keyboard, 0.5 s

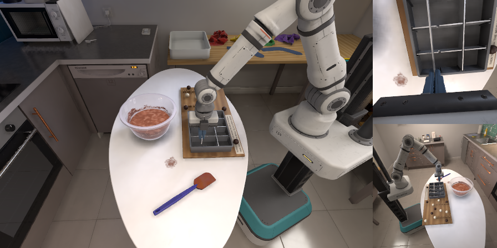R 70 587 548, 1 100 0, 100 -1 4, 1. Base. Camera 688, 0 69 73, 100 -1 0

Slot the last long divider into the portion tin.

> d12 f2 w1 q1 x1
